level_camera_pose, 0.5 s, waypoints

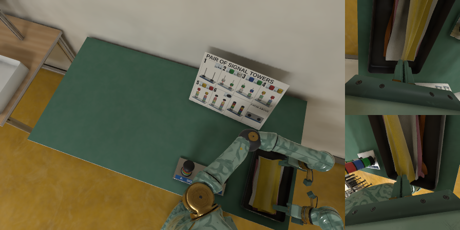R 464 1099 -32, -58 80 17, 77 60 -22, 2. L 522 1097 163, -32 94 9, -91 -33 27, 2. Base. Camera 2005, 0 94 35, 100 0 0
R616775242442580517577560478002 L631774291468594509409467527002 B500500500

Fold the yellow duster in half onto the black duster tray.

R616775242437575519572566479004 L631774291467594509410465527003
